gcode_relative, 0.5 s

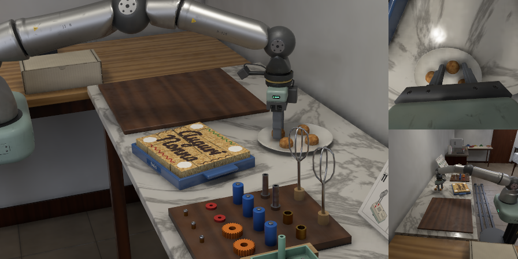R 722 -233 821, 0 0 -100, 51 86 0, 43. Base. Camera 112 -1574 1441, 26 89 -38, 95 -30 -5

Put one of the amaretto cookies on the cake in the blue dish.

G91 G1 X-0.1 Y-0.3 Z-2.1 A0.0 B0.0 C0.0 S31.4
